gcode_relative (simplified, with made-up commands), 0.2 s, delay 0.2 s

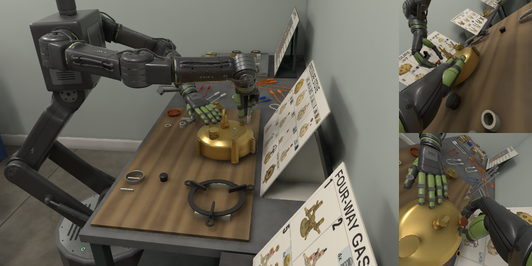R 616 -266 117, 0 0 -100, 20 98 0, 33, tips 15 23 124, 24 70 126, 6 71 125, -10 41 64, -22 40 58. L 473 -168 27, 17 -33 -93, -42 83 -37, 32, tips 55 -104 74, 27 -145 94, 4 -157 97, -18 -147 94, -40 -123 85. Base. Camera 492 -1297 601, -2 89 -46, 100 -1 -5

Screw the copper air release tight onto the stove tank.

T1 G91 G1 X0.0 Y0.0 Z0.0 A0.0 B0.0 C0.0 S32.5
T1 M100 (ring) 0.0 -1.0 0.6
T1 M100 (little) -0.1 -1.1 1.2
T2 G91 G1 X0.0 Y0.0 Z0.0 A0.0 B0.0 C0.0 S16.1
T2 M100 (index) 0.0 0.7 0.9
T2 M100 (middle) 0.0 2.2 0.9
T2 M100 (ring) -0.1 -0.4 1.1
